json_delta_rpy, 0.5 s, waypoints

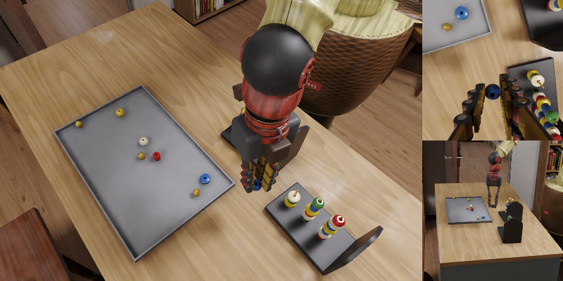R 671 31 162, 5 7 -100, -85 53 0, 21. Base. Camera 920 93 668, -46 -31 -83, -55 84 0

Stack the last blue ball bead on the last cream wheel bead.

{"arm": {"position": {"x": -63.1, "y": 69.7, "z": 4.5}, "rotation": {"roll": 0.1, "pitch": 0.5, "yaw": 12.0}, "grip": 0.13}, "base": {"forward": 0.0, "left": -0.2, "turn_left": 0.0}}
